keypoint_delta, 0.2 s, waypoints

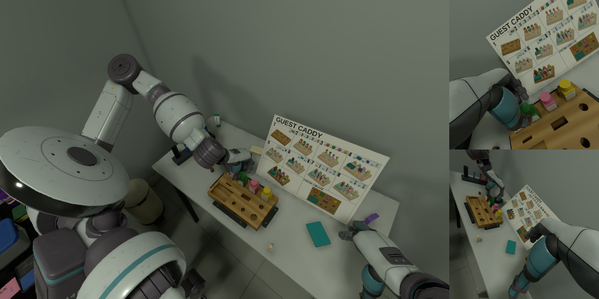R 234 570 107, -1 100 0, 10 0 99, 119, tips 21 -14 152, 30 130 154, 6 130 155. L -20 719 496, 1 100 -2, -69 -1 -72, 37, tips 21 -29 153, 34 -87 155, 9 -86 154. Camera 1634, -10 74 66, 99 13 0

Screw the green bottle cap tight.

R500500500500500500500499500t500500500i500500500 L501500499520500486480500520t500500500m500499500
